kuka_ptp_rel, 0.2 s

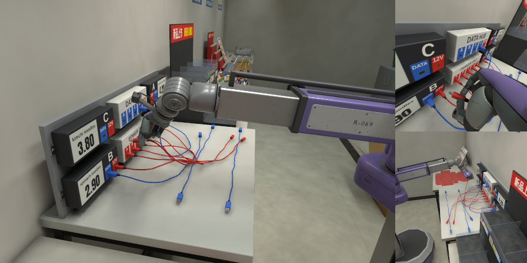R joints 14 96 168 -30 -66 91, 778 -260 1002, 44 4 -90, 0 -100 -5, 0, tips 18 36 104, 19 58 104, 7 32 70, -8 29 64, -18 31 57. Torso joints 618. Base. Camera 758 489 1354, -19 -90 -39, -98 20 2

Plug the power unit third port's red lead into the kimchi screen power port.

PTP_REL {A1 -0.58, A2 0.95, A3 27.9, A4 -3.25, A5 -5.65, A6 7.05}
GRIP(0.1)
